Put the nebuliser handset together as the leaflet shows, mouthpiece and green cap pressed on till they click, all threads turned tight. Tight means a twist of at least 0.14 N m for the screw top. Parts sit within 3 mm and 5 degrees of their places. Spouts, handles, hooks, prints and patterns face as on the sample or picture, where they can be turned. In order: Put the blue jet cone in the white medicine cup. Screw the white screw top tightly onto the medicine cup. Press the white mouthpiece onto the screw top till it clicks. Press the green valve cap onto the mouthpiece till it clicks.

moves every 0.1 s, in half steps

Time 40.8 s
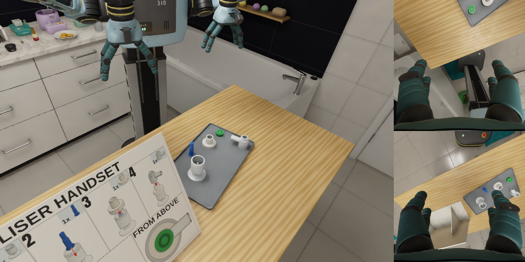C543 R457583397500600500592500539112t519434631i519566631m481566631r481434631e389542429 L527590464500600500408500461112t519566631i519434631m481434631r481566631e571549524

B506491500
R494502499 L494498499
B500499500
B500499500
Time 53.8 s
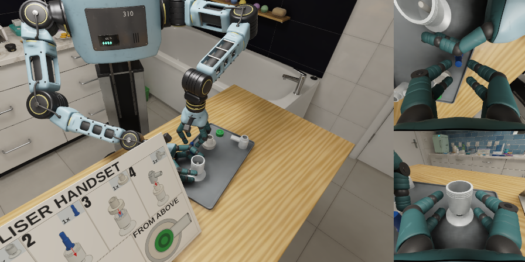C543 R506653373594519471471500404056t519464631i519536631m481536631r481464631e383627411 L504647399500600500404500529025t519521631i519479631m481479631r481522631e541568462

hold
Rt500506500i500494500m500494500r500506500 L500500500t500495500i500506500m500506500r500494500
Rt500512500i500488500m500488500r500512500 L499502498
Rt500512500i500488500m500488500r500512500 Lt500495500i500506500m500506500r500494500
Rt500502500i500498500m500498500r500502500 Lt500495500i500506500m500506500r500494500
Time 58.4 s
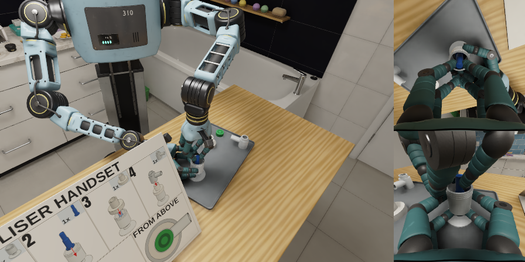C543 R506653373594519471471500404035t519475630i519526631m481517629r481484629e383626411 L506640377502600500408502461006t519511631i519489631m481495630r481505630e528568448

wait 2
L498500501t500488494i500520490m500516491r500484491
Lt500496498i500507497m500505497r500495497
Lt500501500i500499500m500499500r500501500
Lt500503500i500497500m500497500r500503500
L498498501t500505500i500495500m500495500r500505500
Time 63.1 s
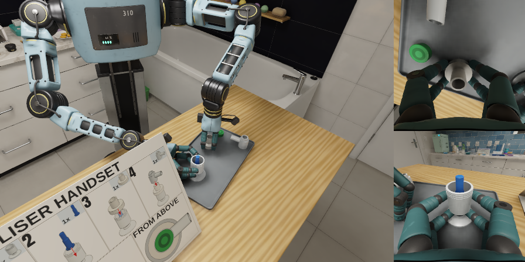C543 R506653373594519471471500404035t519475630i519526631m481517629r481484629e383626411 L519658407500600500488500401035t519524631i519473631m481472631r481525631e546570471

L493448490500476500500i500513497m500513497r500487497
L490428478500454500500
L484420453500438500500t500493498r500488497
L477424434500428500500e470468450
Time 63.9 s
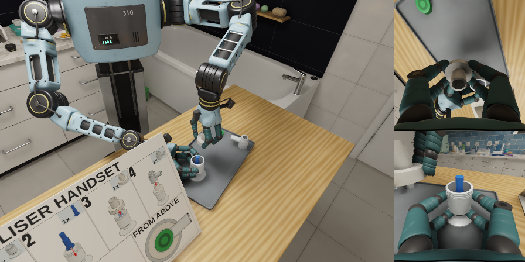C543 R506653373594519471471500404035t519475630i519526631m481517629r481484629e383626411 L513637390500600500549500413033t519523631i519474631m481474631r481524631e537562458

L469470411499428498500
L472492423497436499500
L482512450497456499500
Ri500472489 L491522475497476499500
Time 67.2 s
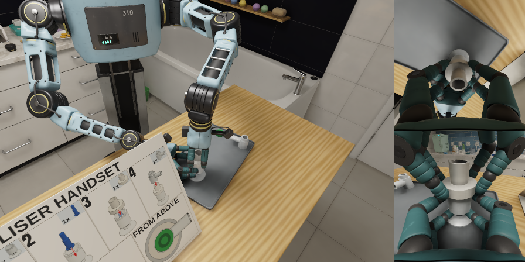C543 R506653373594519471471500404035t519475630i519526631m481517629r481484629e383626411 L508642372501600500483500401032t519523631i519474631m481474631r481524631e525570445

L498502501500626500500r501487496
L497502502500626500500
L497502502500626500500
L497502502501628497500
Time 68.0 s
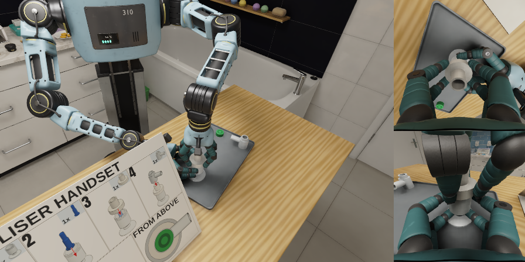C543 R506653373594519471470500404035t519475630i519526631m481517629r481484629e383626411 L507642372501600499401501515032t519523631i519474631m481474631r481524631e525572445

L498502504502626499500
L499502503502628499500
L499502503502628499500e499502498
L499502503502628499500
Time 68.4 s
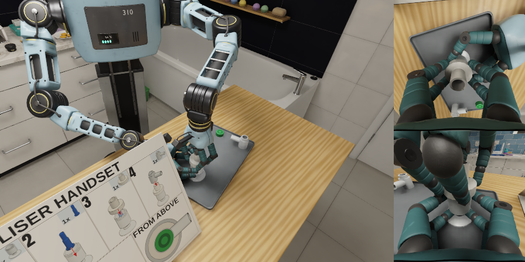C543 R506653373594519471471500404035t519475630i519526631m481517629r481484629e383626411 L507642372501600499439501580032t519523631i519474631m481474631r481524631e526573446

L499502503502624499500
L499502503502606499500
L499502503500582500500
L498502501500550500500
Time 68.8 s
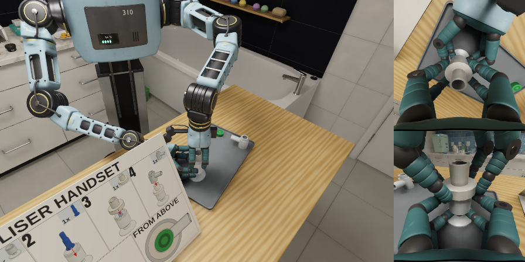C543 R506653373594519471471500404035t519475630i519526631m481517629r481484629e383626411 L507642373501600499501501600032t519523631i519474631m481474631r481524631e526573446

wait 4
L498500501t500497499i500506499m500506499r500494498
Lt500501500i500501500m500501500r500501500
Lt500502500i500498500m500498500r500502500
L499502503t500504500i500496500m500496500r500504500
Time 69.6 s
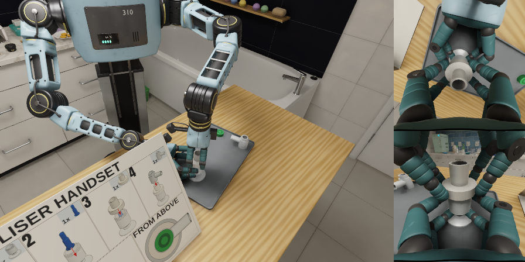C543 R506653373594519471471500404035t519475630i519526631m481517629r481484629e383626411 L507642372501600499511501599035t519524631i519473631m481473631r481526631e526573446

Lt500506500i500494500m500494500r500505500
L499502503500496500500t500506500i500493500m500494500r500505500
L500500500500478500500i500493500m500497500
L499498498501454502500i500493500m500501500
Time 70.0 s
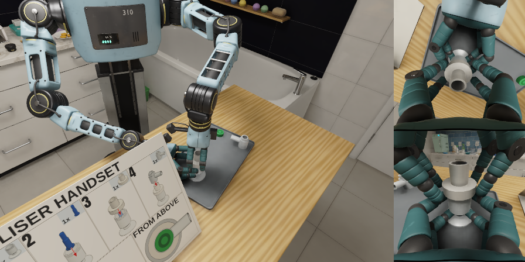C543 R506653373594519471471500404035t519475630i519526631m481517629r481484629e383626411 L507643373501600499508501600043t519531631i519471631m481467631r481531631e526573446

L499498498501420502500i500493500
L499498498501392502500i500496500
L498498501500374500500i500502500e494494494
L498498501500370500500
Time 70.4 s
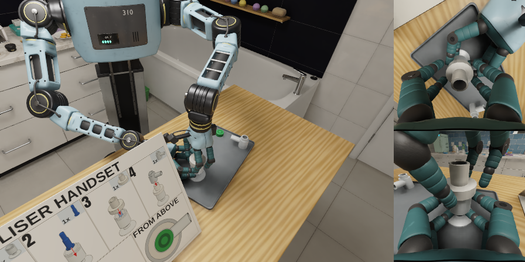C543 R506653373594519471471500404035t519475630i519526631m481517629r481484629e383626411 L507643372500600500451500587050t519531631i519465631m481469631r481531631e525573445

L498498501499368498500i500503500
L498500501499368498500i500502500
L498500501499368498500
L499500503498368501500
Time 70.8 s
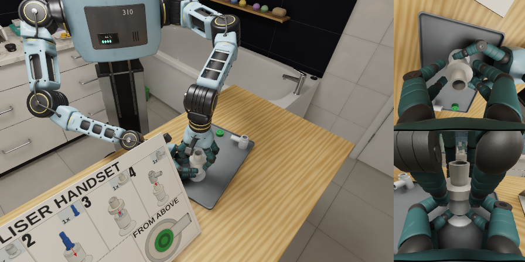C543 R506653373594519471471500404035t519475630i519526631m481517629r481484629e383626411 L507643372501600501403501524047t519531631i519468631m481469631r481531631e525572445

L499498503498368501500e496494498
L499498503497368499500
L500498500499368498500
L498500501500368500500
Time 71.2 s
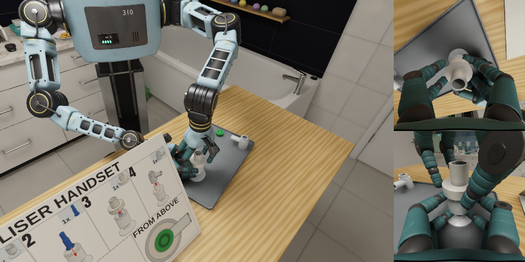C543 R506653373594519471471500404035t519475630i519526631m481517629r481484629e383626411 L507642372501600500416500446047t519532631i519468631m481469631r481531631e525571445

L498500501500368500500
L499500503500368500500
L499498503499368498500
L499500503499368498500e493488497
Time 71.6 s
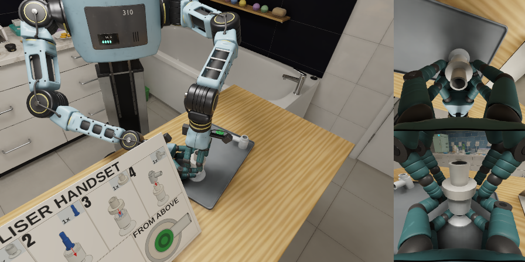C543 R506653373594519471471500404035t519475630i519526631m481517629r481484629e383626411 L507642372500600500481500402047t519531631i519468631m481469631r481531631e525570445

L498500501499368498500
L498500501500368500500
L498498501500368500500
L499498503498368501500
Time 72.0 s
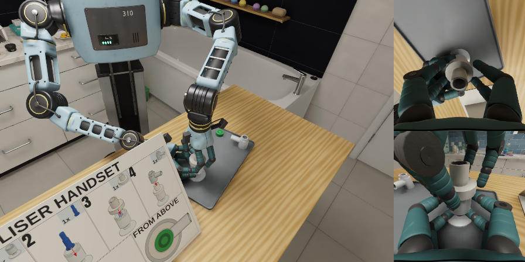C543 R506653373594519471471500404035t519475630i519526631m481517629r481484629e383627411 L507643372501600500550500413047t519531631i519469631m481469631r481531631e524568444

L499498503498368501500
L499500503500368500500
L500500500500368500500
L498500501500368500500
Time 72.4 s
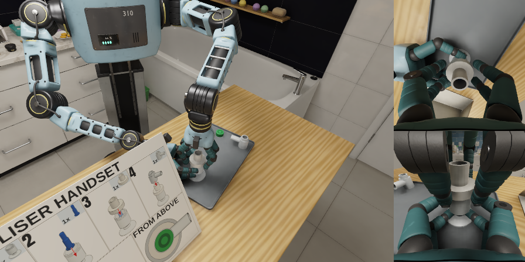C543 R506653373594519471471500404035t519475630i519526631m481517629r481484629e383627411 L507642372500600500599500487046t519531631i519469631m481469631r481531631e524567444

L498498501499368498500
L499498503499372498500
L501500502500392500500
L501500502500416500500
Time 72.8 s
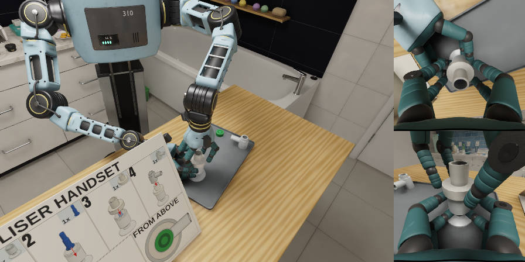C543 R506653373594519471471500404035t519475630i519526631m481517629r481484629e383626410 L507642372501600500585499553046t519531631i519469631m481469631r481531631e523566444

L499500503500450500500
hold
Rt500516496r501512496
hold
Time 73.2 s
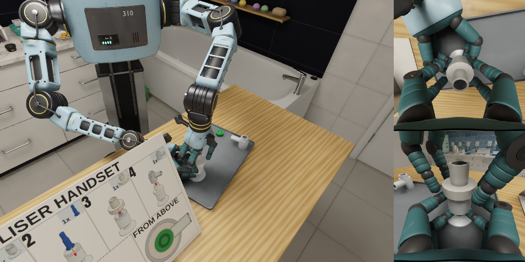C543 R506653373594519471471500404035t519475630i519526631m481517629r481484629e383626411 L507643372501600500565499576046t519531631i519469631m481469631r481531631e523566444

hold
Lt500496500i500505500m500505500r500495500
L498496501
L498498501t500495500m500505500
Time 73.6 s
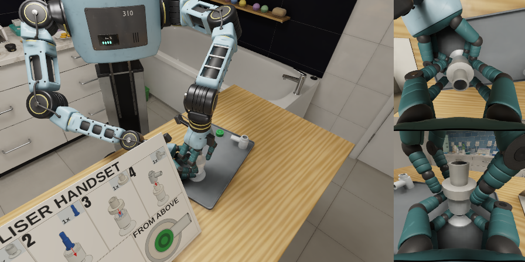C543 R506653373594519471471500404035t519475631i519526631m481517629r481484629e383627411 L507642372501600500565499576041t519529631i519472631m481472631r481529631e523566444

Lt500496500i500505500m500505500r500495500
Rt500517495m501488496 Lt500496500i500505500m500505500r500501500
L499500503500504500500t500498500i500504499m500505499r500496499
L499500503500522500500t500492498i500512497m500514496r500486497
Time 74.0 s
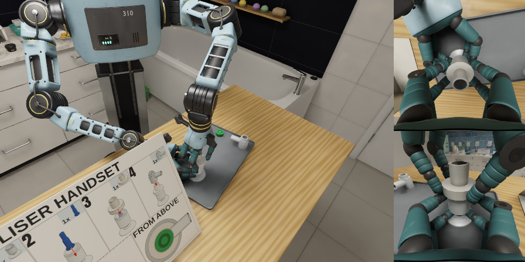C543 R506653373594519471471500404035t519475631i519526631m481517629r481484629e383627411 L507642372501600500566499575035t519527631i519476631m481475631r481528631e523566444

L499500503500546500500t500489497i500516495m500518494r500480495e497498499
L498500501500578500500r500482495
L498500501500604500500
L498500501500620500500t499490497i500515495m500518494r500482494
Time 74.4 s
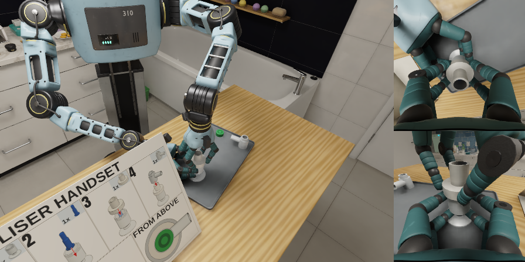C543 R506653373594519471471500404035t519475631i519526631m481517629r481484629e383626411 L507643372501600500590499543032t519525630i519477631m481476631r481526631e523566444

L501500502500624500500t499488496i500518494m500520493r500480493
L498498501500626500500t499486496i500520493m500522492r500477492
L498498501500626500500i500521492m500523491r500477492
L498498501500626500500
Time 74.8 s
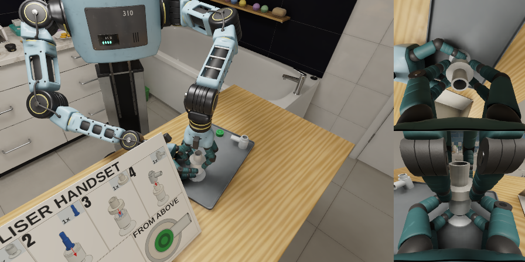C543 R506653372594519471471500404035t519475631i519526631m481517629r481484629e383626411 L507643372501600500595499468031t519524630i519477630m481477631r481525631e524568445

L498498501500626500500
L498498501500626500500
L498498501500626500500
L498498501500626500500
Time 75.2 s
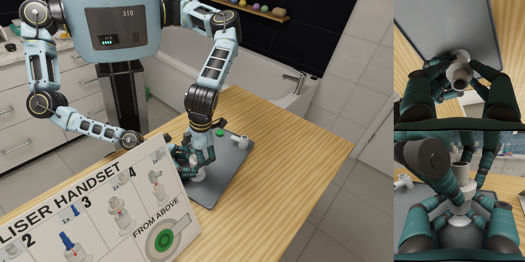C543 R506653372594519471470500404035t519475631i519526631m481517629r481484629e383627411 L507643372500600500545500411031t519524630i519477630m481477631r481525631e525569445

L498498501500626500500
L498498501500624500500
L498498501500624500500e496500498
L497498499500626500500
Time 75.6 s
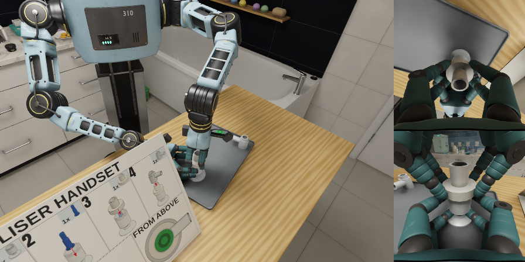C543 R506653373594519471470500404035t519475631i519526631m481517629r481484629e383627411 L508643372501600500470500405031t519524630i519477630m481476631r481525631e525570445

L497498499500626500500
L498498501500626500500
L498500501500626500500
L497498502500626500500
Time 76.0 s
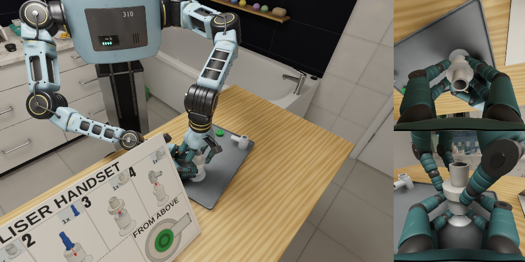C543 R506653372594519471470500404035t519475631i519526631m481517629r481484629e383627410 L508643372501600500417501445031t519524630i519477630m481476631r481525631e525571445

L497498502501626502500
L497498502503626501500
L497498502502626499500
L497498502500626500500
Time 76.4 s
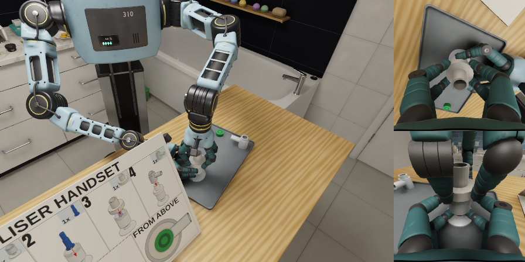C543 R506653373594519471470500404035t519475631i519526631m481517629r481484629e383627410 L507643372501600500402501519031t519524630i519477630m481476631r481525631e525572445

L499498503501624502500
L499498503501614502500
L499498503501600502500e498500497
L499498503500580500500t500488497i500519493m500521492r500479493
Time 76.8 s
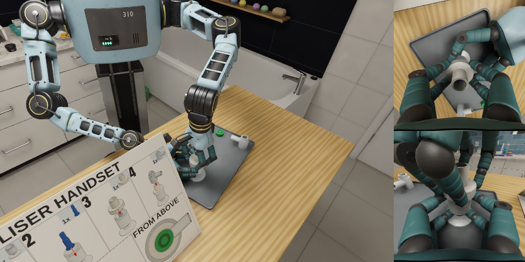C543 R506653373594519471470500404035t519475631i519526631m481517629r481483630e383627411 L507643372501600500445500584031t519524630i519477630m481476631r481525631e525573445

L498498504500564500500t500487496i500522492m500524491r500477492
L497498502500548500500
L498498501500534500500t499487496
L498498501500520500500m500523491
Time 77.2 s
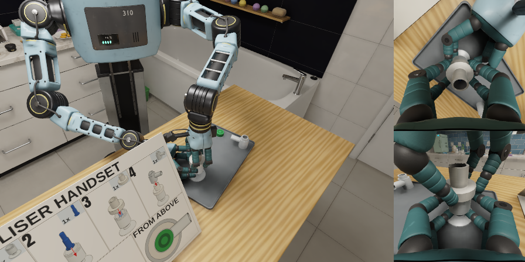C543 R506653372594519471470500405034t519475631i519525630m481516629r481483630e383627411 L507643372501600500475500597030t520524630i519477630m481477631r481525631e525573445

Ri501473489m501489496r501513495
hold
Ri501474489m501490496r501513494
Ri501474489m501490496r501513494
Ri501474489m501490497r501513494 Lt499490497i500517494m500517494r500482494
Lt500497499i500506498m500506498r500494498
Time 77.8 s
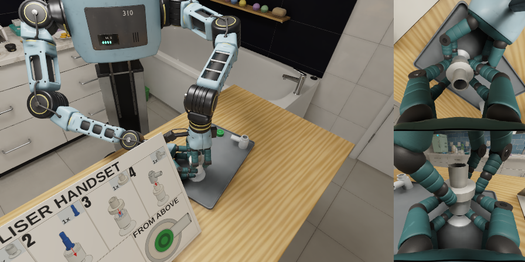C543 R506653372593519470470500405034t519474631i519525630m481516629r481483629e383627411 L507643372501600500478500598031t520524630i519477630m481477631r481525631e525573445

L499500503t500501500i500499500m500499500r500501500
L499498503t500503500i500497500m500497500r500503500
Lt500505500i500495500m500495500r500504500
Ri501474490m501490497r501513495 Lt499506500i500493500m500493500r500505500
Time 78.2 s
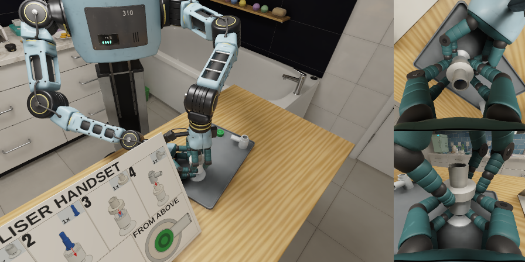C543 R506653373594519471470500405034t519474631i519525630m481516629r481483629e383627411 L507643372501600500479500598037t520527630i519474631m481474631r481529631e526573445

L498494501m500493500
L499482503t499502500m500496500r500502500
L500466504t499501500
Ri501474490m501489497r501512495 L514442515t500500501
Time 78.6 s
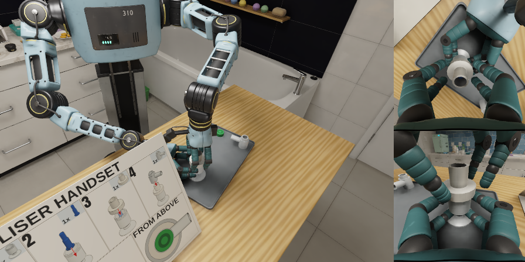C543 R506653373594519471471500404035t519474631i519525630m481517629r481483629e383626411 L507640372501600500479500598046t519531630i519469631m481468631r481532631e526572446

Ri501474490m501489497r501512495 L533426529500498500500
Ri501474490m501490497r501512495 L560434549500496500500
Ri501474490m501490496r501513495 L585460569501494502500
Ri501474490m501490496r501513495 L600488581
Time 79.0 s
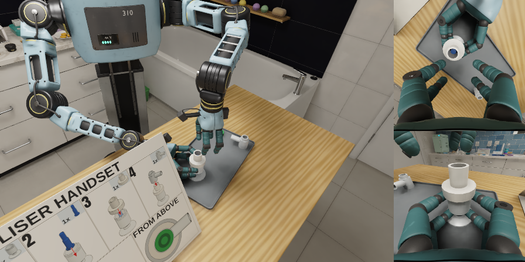C543 R506653373594519471471500404035t519474631i519525630m481516629r481483629e383626411 L516630379501600499477501597047t519531631i519468631m481468631r481532631e534567454

Ri501474490m501490496r501513495 L605506585503496501500
Ri501474490m501490497r501513495 L603518586502494499500e554504584
Rt499518494i501474490m501490497r501513495 L602522584e546506582
Ri501474490m501490497r501513495 L602522584502494499500e539506582
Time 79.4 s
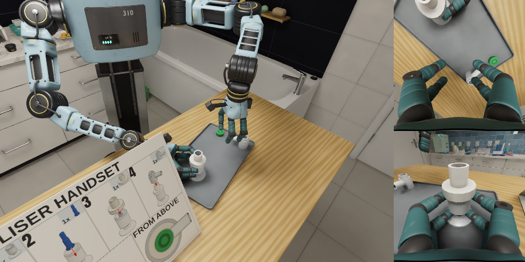C543 R506653373594519471471500404034t519475631i519525630m481517629r481483629e383626411 L535632394500600499474501597047t519531631i519468631m481468631r481532631e545567470

Ri501474490m501489496r501513495 L601524583
Rt500517494i501474490m501489496r501512495 L591534575501496502500
Ri501474490m501489496r501512495 L577546564501496502500
Ri501474490m501489496r501512495 L549548542
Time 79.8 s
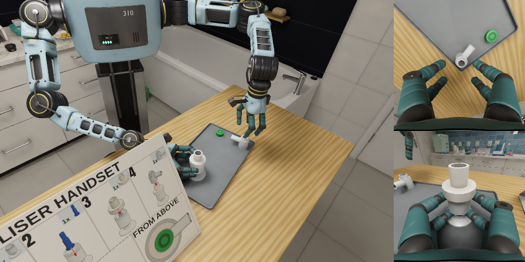C543 R506653373594519471471500404034t518475631i519525630m481517629r481483629e383626411 L550636406500600500472500596047t519531631i519468631m481468631r481532631e550570483

Ri501474490m501489497r501512496 L523540521
Ri501474490m501489497r501512496 L504526507
Ri501473490m501489497r501512496 L498514501
Ri501474490m501489496r501512495 L497506499
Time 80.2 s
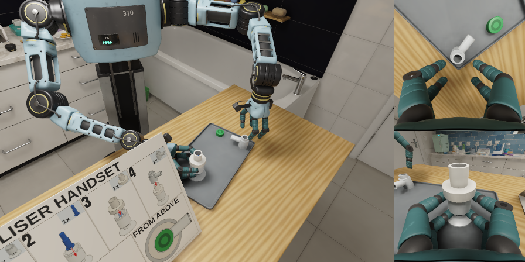C543 R506653373594519471471500404034t518475631i519525630m481517629r481483629e383626411 L555643410499600500471500596047t519531631i519468631m481468631r481532631e551572485

Ri501474490m501489496r501512495 L497502499
Ri501474490m501489496r501512495
Ri501474490m501489496r501512495
Ri501474490m501489496r501512495
Ri501474490m501489496r501512496
hold
L498500501t500495500i500505501m500505501r500495501
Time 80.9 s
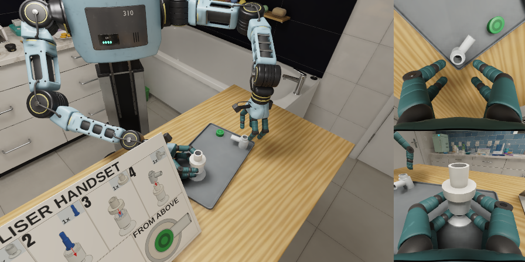C543 R506653373594519471471500404035t518475631i519525630m481517629r481483629e383626411 L555644410500600500471500596047t519531631i519468631m481468631r481532631e551572485

L497506499
L499514498m500505500r500495500
L498520497t500497499i500504499m500504499r500496499
L499524498t500499500i500502500m500502500r500498500
